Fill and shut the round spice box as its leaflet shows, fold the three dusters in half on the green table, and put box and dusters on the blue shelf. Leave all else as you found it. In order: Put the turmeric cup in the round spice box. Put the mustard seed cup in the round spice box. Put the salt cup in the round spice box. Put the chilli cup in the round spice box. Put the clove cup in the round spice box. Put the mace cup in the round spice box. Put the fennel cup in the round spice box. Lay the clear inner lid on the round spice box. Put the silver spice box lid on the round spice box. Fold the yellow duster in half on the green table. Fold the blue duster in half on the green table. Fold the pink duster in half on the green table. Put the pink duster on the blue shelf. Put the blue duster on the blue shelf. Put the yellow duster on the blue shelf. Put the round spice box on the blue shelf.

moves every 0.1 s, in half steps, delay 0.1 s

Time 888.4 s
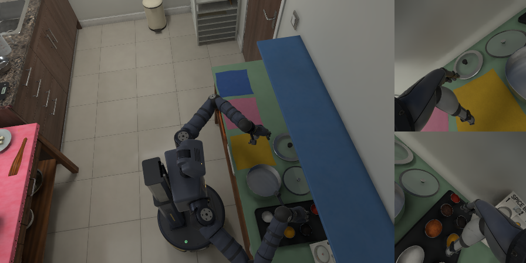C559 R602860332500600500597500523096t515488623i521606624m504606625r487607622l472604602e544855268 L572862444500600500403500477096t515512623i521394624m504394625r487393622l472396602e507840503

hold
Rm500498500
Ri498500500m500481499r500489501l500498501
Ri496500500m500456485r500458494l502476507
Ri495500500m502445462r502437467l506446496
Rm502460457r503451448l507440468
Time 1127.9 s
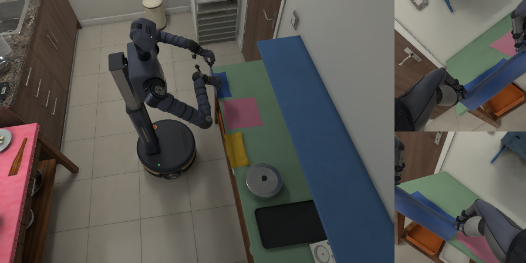C559 R514869559512598514596484525000t514543625i523551626m503550626r488547622l472549609e491838466 L505869610516598490401516495000t516459625i522449626m504450626r488453622l472451610e406838658

R537506505496500514500 L539504508498500513500m500507496
R535510503498500513500 L538506506499500514500
R535512503498500513500 L538508506499500514500
R537512502498500513500 L537512505498500513500
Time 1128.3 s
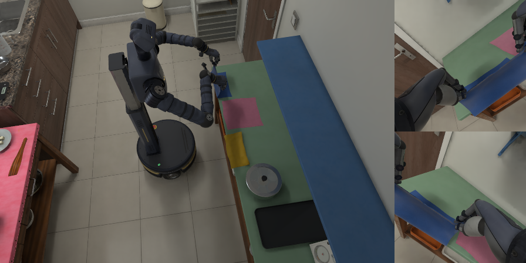C559 R521871561502599512597495525000t514543625i523551626m503550626r488547622l472549609e493836468 L512870611506599489400505495000t516459625i522449626m503451626r488453622l472451610e417840655

R535514503498500513500 L535516506498500513500
R532518503498500513500 L535518506498500513500
R531520502498500513500 L534520508498498513500
R530522503498500513500 L532522506498498513500
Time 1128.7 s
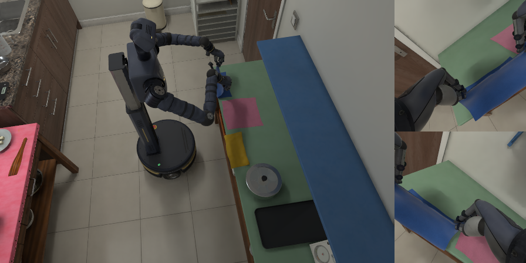C559 R527874561492599511597504525000t514543625i523551626m503550626r488547622l472549609e494835470 L519874612496599487400496495000t516459625i522449626m503451626r488453622l472451610e426841652

R528526502498502513500e506492513 L531524505499500514500
R525528501498502513500 L528526504499500514500
R523528501496500514500 L525528504499500511500
R520530501498500513500 L522532504499500511500
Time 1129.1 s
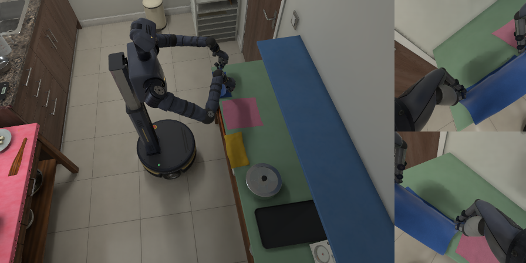C559 R533881562481598509596516525000t514543625i523551626m503550626r488547622l472549609e495834473 L526880613485598486401484495000t516459625i522449626m503451626r488453622l472451610e433842647

R517532501498500510500 L521532505499500511500
R513536499498500507500 L517534504500500508500
R509536498 L511534503
R503532497 L505532503
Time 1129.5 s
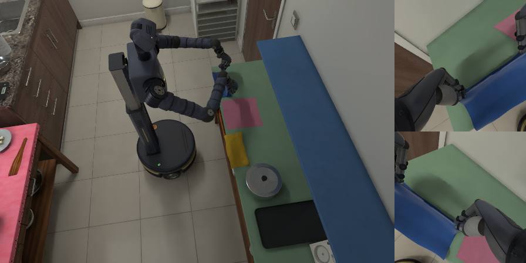C559 R535887563477597509595520525000t514543625i523551626m503550626r488547622l472549609e494836476 L528886614480597485402479495000t516459625i522449626m503451626r488453622l472451610e438843644

R500528497 L501530501
R500524497 L501526501
R500520497 L500522500
R500516497 L499516501
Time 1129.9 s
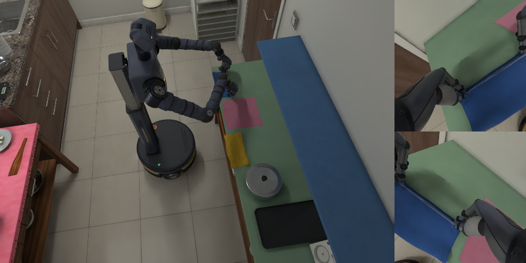C559 R535892563477597509595520525000t514543625i523552626m503550626r488547622l472549609e493838476 L529892613480597485402479495000t516459625i522449626m503451626r488453622l472451610e438845643

R500512497 L499512501
R499508499
hold
hold
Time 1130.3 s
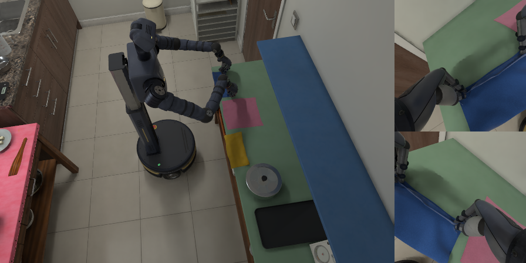C559 R535893563477597509595520525000t514543625i523551626m503550626r488547622l472549609e492838477 L529893613480597485402480495000t516459625i522449626m503451626r488453622l472451610e437845642

hold
R504500499499500501500 L503502503
R507500499498500504500 L505502503500500503500
R510500499498500507500 L508502503498500507500
R513500499498500507500 L511502503500500508500
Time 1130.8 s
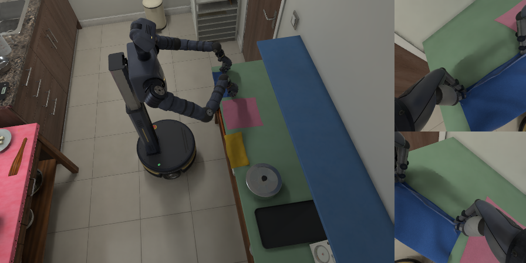C559 R536893563474596508594523525000t514543625i523552626m503550626r488547622l472549609e493838478 L530893614478596484403477495000t516459625i522449626m503451626r488453622l472451610e439845641

R516500499498500510500 L514500504500500508500
R516500499498500510500 L514500504500500508500
R517500501497500508500 L515500502500500508500
R516502499497500508500 L513502502499500511500
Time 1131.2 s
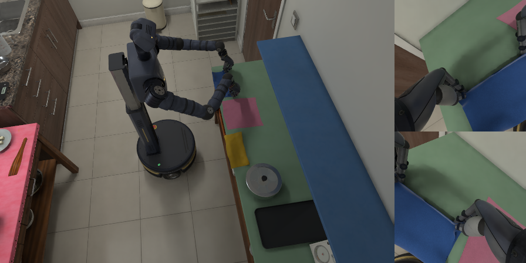C559 R539893563468594507592530524000t514543625i523552626m503550626r488547622l472549609e494836482 L533893614472595484404471496000t516459625i522449626m503451626r488453622l472451610e445843639

R516504499498500510500 L514504504498500510500
R516506499498500510500 L513506502500500508500
R513504499498500507500 L510504502501500507500
R507504499498500504500 L507502502500500506500
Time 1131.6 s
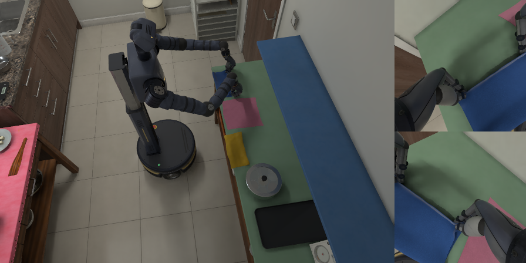C559 R542894564461592506590536524000t514543625i523552626m503550626r488547622l472549609e495834486 L535894614465592483407464496000t516459625i522449626m503451626r488453622l472451610e450841636

hold
hold
hold
R501500499t502516494i497489496m501496498r500502500l500502500 L501500501t501483493i498511495m501504497r499498500l500499500
R503500497t501503498i498502500m501505499r499510501l499508501 Lt500496497i499500499m501495499r499490501l498492501
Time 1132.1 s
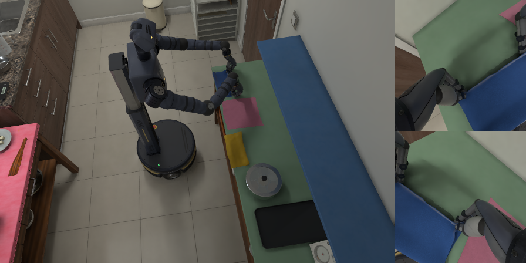C559 R542894564461592506590537524000t514543625i523552626m503551626r488547622l472549609e495834487 L535894614464592482407463496000t516459625i522449626m503451626r488453622l472451610e451841635

R503498497t501488500i499511500m501513500r500514500l499519501 L503498500t499510499i499489501m501485500r500486500l499483500
Rt501483500i499511499r500515500l501519500 Lt499514499i499487500m500487500r500485500l500481500
R501498499t501483500i499514498m500513500r501509499l501513499 L501498501t500515500i499483499m500488500r501492499l501489499
R501498501t500491500i500509499m500507500r500508500l501505499 L501498499t500508500i500489499r500492499l501495499
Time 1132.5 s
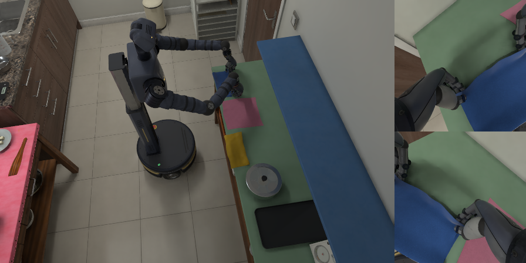C559 R543894563461592506590537524016t515531625i521561626m504563626r487563622l472568610e495834487 L536894615464592483407463496016t515469624i521440626m504437625r487438622l471433610e452840635

R501498501t500497500 L501498499i500495499
R501498501 L503498500
R501498501 L503498500i500501500
R503498500i500499500 L501496499t500499500
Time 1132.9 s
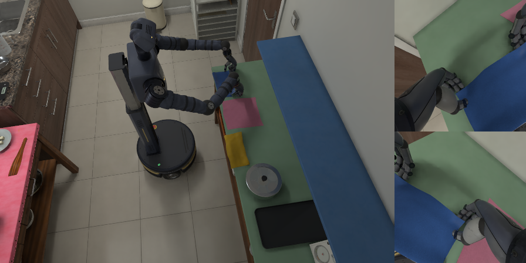C559 R543893564461592506590537524028t515525625i521568625m504568626r487568622l472570609e495833487 L536893615464592483407463496027t515475624i521432625m504433625r487432621l472430609e452840635

R503496500 L501494499
R503492500 L503492500
R503490500 L503490500
R503486500 L503486500500500497500
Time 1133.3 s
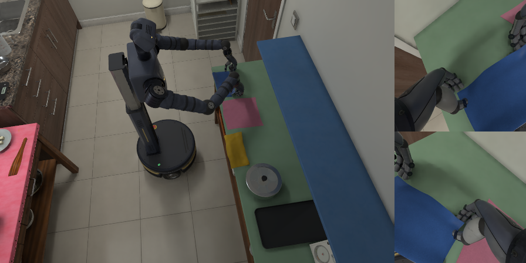C559 R544892564461592506590537524027t515525625i521567625m504568626r487568622l472570609e495833488 L537892615464592483407463496026t515474624i521432625m504433625r487432621l472430609e453840635

R501482501502500490500 L501482499502500490500
R499478501501498480500e503498473 L497480500505500482500
R489482499501498475500e502502463 L487480498506502476500
R483484499502498472500 L480484496506502473500
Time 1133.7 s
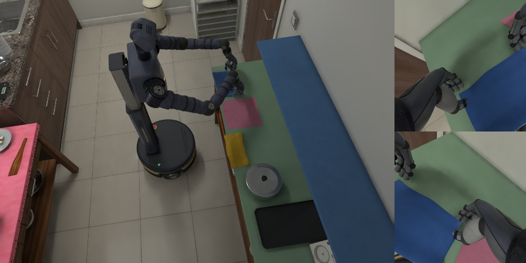C559 R544888564470595506593528525027t515525625i521567625m504568626r487568622l472570609e496832483 L537888615473595485404472495026t515474624i521432625m504433625r487432621l472430609e447841639

R477490499503498470500 L475490496506502471500
R475492499503498470500 L473494497506502471500
R472496498502498472500 L472496496507504472500
R475496499503498473500 L473496494506504473500
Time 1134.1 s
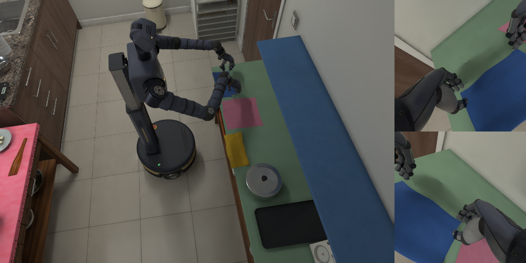C559 R540886564492599508596506526027t515525625i521567625m504568626r487568622l472570609e494836475 L533886614494599490400494496026t515474624i521432625m504433625r487432621l472430609e434845645

R477498499503498476500 L476496494506502476500e449504518
R482496500501498480500 L480498496504502480500
R487498501501498486500 L487500498502502485500
R492500500502498490500 L492500500502500490500
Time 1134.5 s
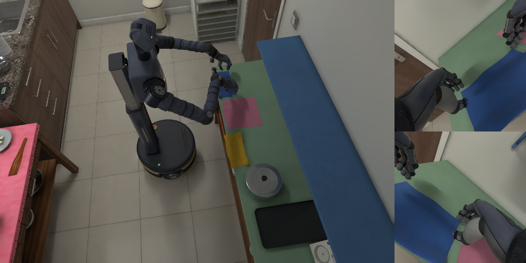C559 R536885564508599509595489528027t515525625i521567625m504568626r487568622l472570609e492838472 L529885613511599494401511499026t515474624i521432625m504433625r487432621l472430609e424846648

R496500498500500494500 L496500498500500494500
hold
R499500501500500500500
hold
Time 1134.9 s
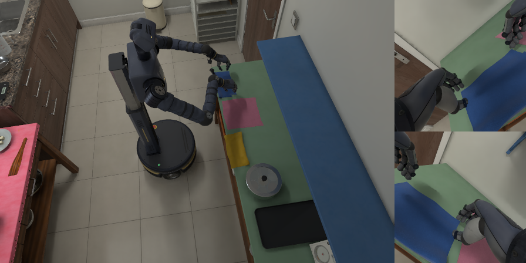C559 R535885564512599510595486528027t515525625i521567625m504568626r487568622l472570609e491839472 L528885613515599494401515499026t515474624i521432625m504433625r487432621l472430609e423847648

R500500500
R503502500500500497500 L500502500501500499500
R504506502 L503506500503500497500
R505510503499500496500 L504510499502500496500
R508512503499498493500 L507512499503500495500
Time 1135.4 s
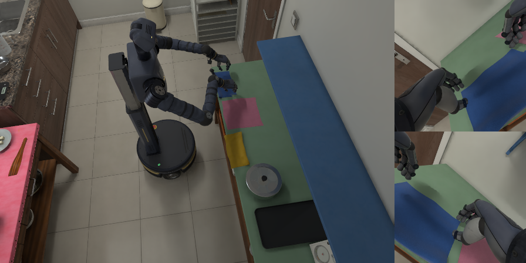C559 R536886564513599509595484528027t515525625i521567625m504568626r487568622l472570609e491840473 L528886613516599495401516499026t515474624i521432625m504433625r487432621l472430609e423847647

R511516506498498491500 L510516499503500492500
R511520506499500490500 L511520498505500490500
R509520508498500489500 L507522499505500490500
R510522505498500489500 L504522499505502490500
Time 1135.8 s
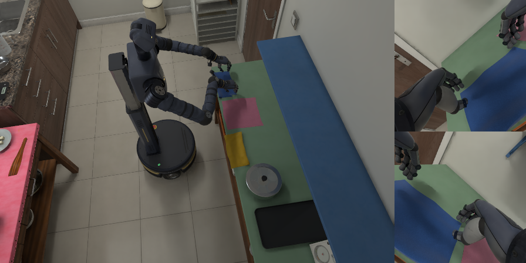C559 R539890565520598508593479529027t515525625i521567625m504568626r487568622l472570609e490841475 L531890613522598498402522499026t515474624i521432625m504433625r487432621l472430609e422850645

R505520503 L504520499
R501518501500500497500e500502503 L501518499502500496500
R501512501 L500512500
R500508500 L500508500
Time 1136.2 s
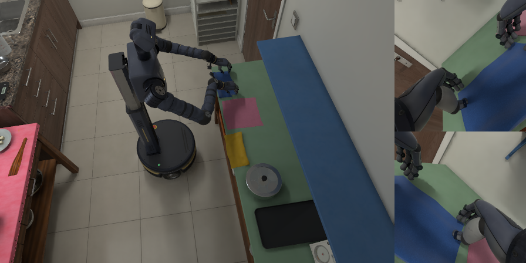C559 R540894566524597507592475529027t515525625i521567625m504568626r487568622l472570609e489842476 L532894613526597500403526501026t515474624i521432625m504433625r487432621l472430609e420852643

R500506500t500501500
hold
R499506499 L499504501t500501501
R495506497 L497502500
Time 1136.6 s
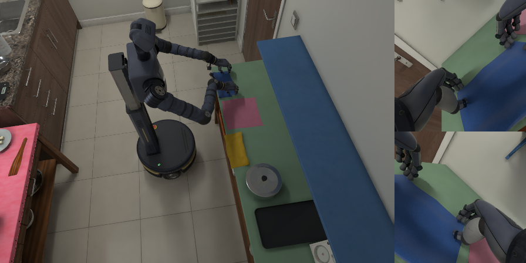C559 R540894566524597508592474529026t515526624i521567625m504568626r487568622l472570609e489843476 L531895613526596500404526501025t515473624i521432625m504433625r487432621l472430609e420852643

R490504495 L493502498
R488504495 L490502498
R485504495t500497500 L489502499t500504500
R482502495t500495500 L487502498
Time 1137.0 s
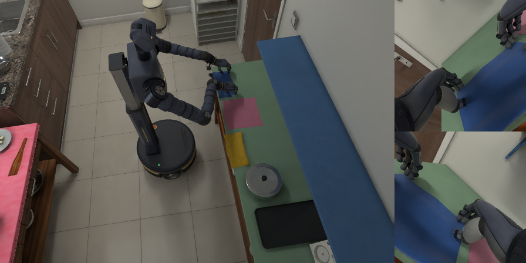C559 R538895565524597508592474529023t515530624i521567625m504568626r487568622l472570609e488843475 L530895613526596500404526501023t515471624i521432625m504433625r487432621l472430609e419852643

R482502495t500494501 L487502498
R482502495 L487502498t500505501
R482502495500500500500t500495501 L487502498
R482502495t500495501 L489502497
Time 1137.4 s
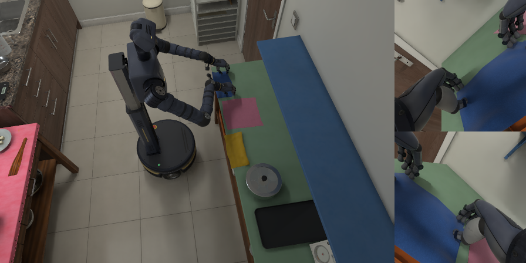C559 R534895564525597508592474529025t515528624i521567625m504568626r487568622l472570609e487845473 L527895612526596500404526501025t515473624i521432625m504433625r487432621l472430609e416852644

R483502496 L490502498t501505501
R486504496t500495501 L490502498
R488504495t500495501 L492502500
R490504495t500494501 L493502498t500505501
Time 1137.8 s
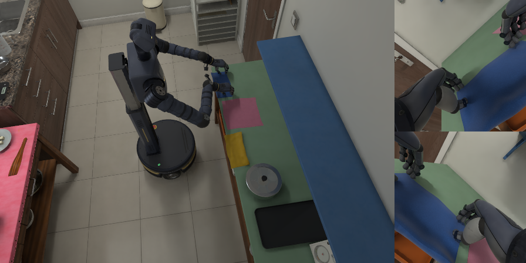C559 R531894564525597508592474529025t515527624i521567625m504568626r487568622l472570609e486845472 L525894612526596500404526501025t515473624i521432625m504433625r487432621l472430609e415852644

R495504497
Lt500505501
Rt499494501 Lt500505501
hold
Rt499493501
R499498499 L500498500t500506501
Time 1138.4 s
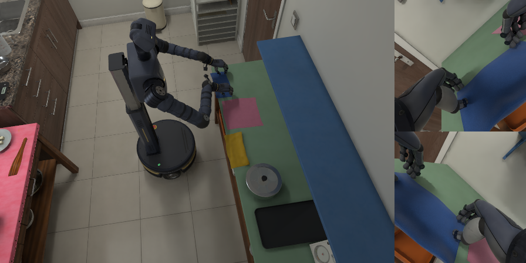C559 R530894563525597508592474529026t516527624i521567625m504568626r487568622l472570609e486846471 L525894612526596500404526501026t515474624i521432625m504433625r487432621l472430609e414853644

R499490499 L500490500
R500482500e509488498 L500480500
R501472499t499500500 L501472499t500501500
R502466493t500504500 L503466495t500496499
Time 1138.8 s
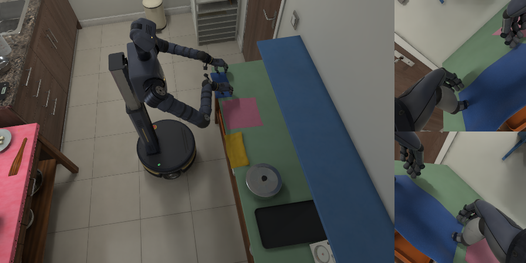C559 R530891563525597508592474529032t515521625i521567625m504568626r487568622l472570609e488844471 L525891612526597500403526501031t515479625i521432625m504433625r487432621l472430609e415851645

R504464486t500505499 L504462486
R507468472 L506466471t500496499
R512474457 L510476454
R514486447 L512488444
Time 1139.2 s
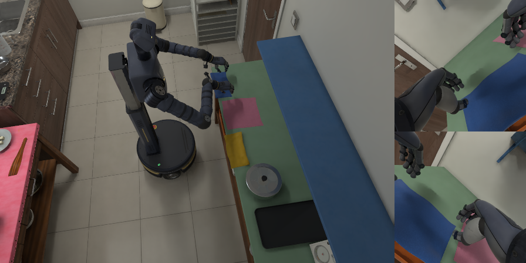C559 R531884557525597508592474529027t515526624i521567625m504568626r487568622l472570609e489841465 L526884606526596500404526501026t515474624i521432625m504433625r487432621l472430609e418852643

R515494441e499482445 L513494440
R515500438e496480442 L513498437
R516500440 L513500437
R516500440 L512500438e532516461
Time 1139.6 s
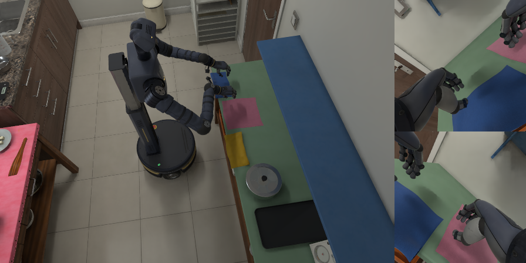C559 R535883544525597508592474529027t515526624i521567625m504568626r487568622l472570609e487838453 L529883593526597500403526501026t515474624i521432625m504433625r487432621l472430609e425857635

R515500438 L512500438e530514462
R513500440 L513500440
R513500440 L515498438
R516498440 L513498437
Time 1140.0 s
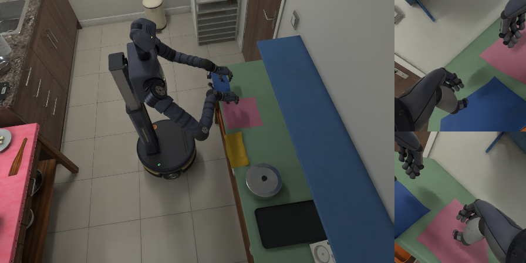C559 R538883531525597508592474529027t515526624i521567625m504568626r487568622l472570609e484834441 L532883579526597500403526501026t515474624i521432625m504433625r487432621l472430609e431860626

R516498440e484474452 L512500438
R516500440e484472452 L512500438
R516500440 L513500440
R516498440 L513500440
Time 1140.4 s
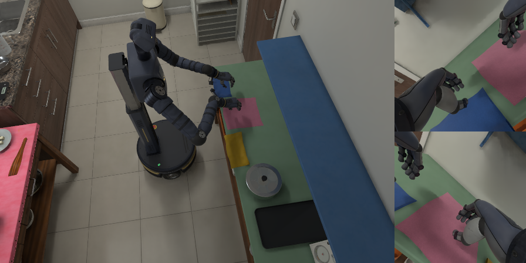C559 R541883518525597508592474529027t515526624i521567625m504568626r487568622l472570609e480829431 L535883566526597500403526501026t515474624i521432625m504433625r487432621l472430609e437862615

R513498440 L512500438
R513500440 L512498438
R515502441 L512500438e527496455
R514508444 L513506443e523496460
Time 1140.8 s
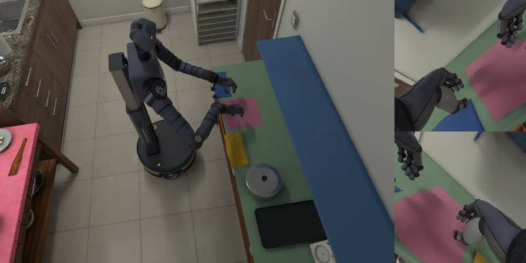C559 R545883505525597508592474529027t515526624i521567625m504568626r487568622l472570609e475824423 L537883552526597500403526501026t515474624i521432625m504433625r487432621l472430609e442863605

R511516450 L511516450
R508528464 L506528465
R505534479 L503534479500500500500
R503534492 L502534490
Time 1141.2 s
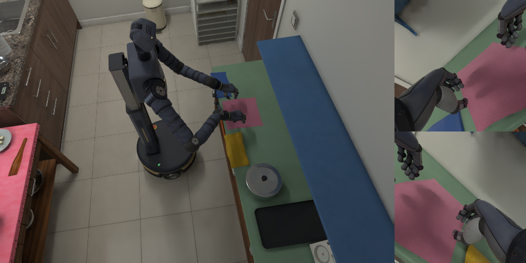C559 R547889497524597508592474529027t515526624i521567625m504568626r487568622l472570609e472823420 L539889544526597500403526501026t515474624i521432625m504433625r487432621l472430609e443863598

R501528499 L501530499
R500522500e503504506 L499524501
R499516501 L499516501
R500510500 L500510500
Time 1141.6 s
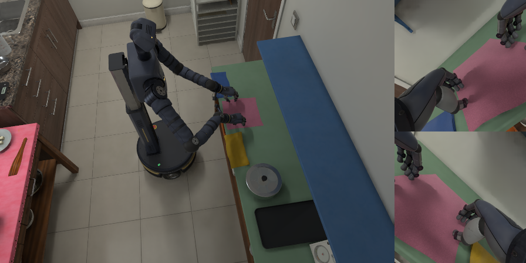C559 R547894496525597508592474529027t515526624i521567625m504568626r487568622l472570609e472825421 L539894544526597500403526501026t515474624i521432625m504433625r487432621l472430609e442863597

R500508500 L500508500
R500506500 L500508500
R500506500
R500506500 L501508501
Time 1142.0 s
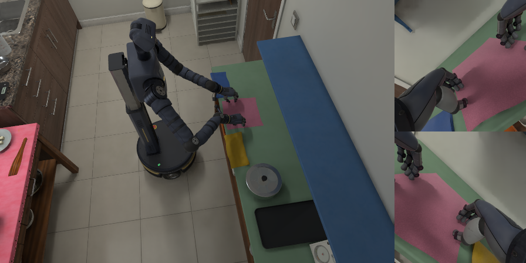C559 R547895496525597508592474529026t514527624i521567625m504568626r487568622l472570609e472826421 L539895544526597500403526501025t515473624i521432625m504433625r487432621l472430609e442863597

Rt501499501 Lt500501501
Rt501499501
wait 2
R500506500 L499508501t501502500
R497506500t502498501 L496508501
R493506498 L493508501
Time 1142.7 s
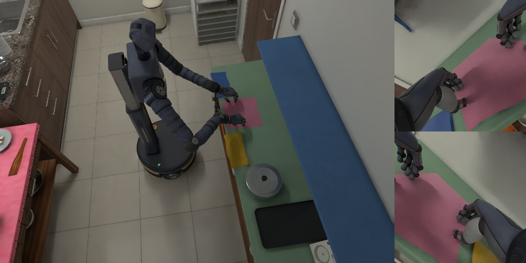C559 R546895496525597508592474529025t514528624i521567625m504568626r487568622l472570609e472826421 L538895544526597500403526501024t515472624i521432625m504433625r487432621l472430609e442864597

R487506498t502497501 L489506499t501504501
R485504498t502495501 L486506499t501506501
R485504498t502493501 L485504498t501507502
R485504498t501492501 L483504496t500508502
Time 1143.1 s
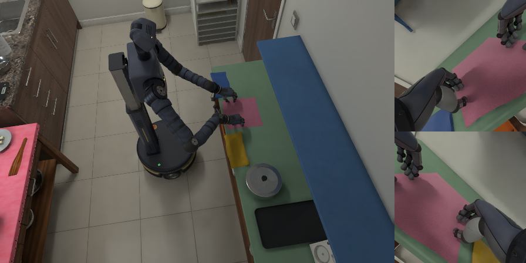C559 R544895496525597508592474529022t516530624i521567625m504568626r487568622l472570609e470826420 L536895544526596500404526501022t515470623i521432625m504433625r487432621l472430609e440865598

R483504499t500491501 L485506498t500509502
R482504498 L483506499
R483504496t500491501 L482506498t500510502
R485504498t500491501 L482506498t500511502
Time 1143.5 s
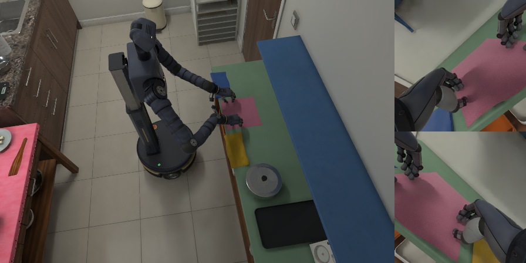C559 R541895496525597508592474529024t516528624i521567625m504568626r487568622l472570609e469825419 L534895543527596500404527500023t515471624i521432625m504433625r487432621l472430609e438866598

R485506498t500491501 L485506498
R486506496 L487506498t500512501
R490506498t499491501 L489508499
R493504498 L492508500t500512501
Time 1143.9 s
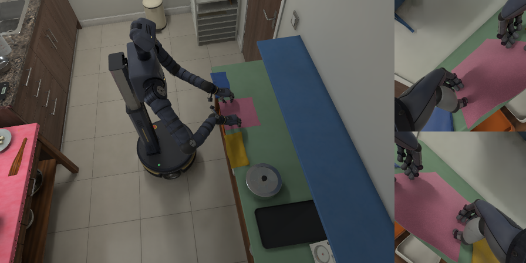C559 R539895495525597508592474529025t516528624i521567625m504568626r487568622l472570609e468825418 L531895543527596500404527501024t515472624i521432625m504433625r487432621l472430609e436866598

R494504500t499490501
Rt499490501 Lt499512501
Lt499512502
Lt499513502
R494506500 L494508500
R492506500t499491502 L492508500
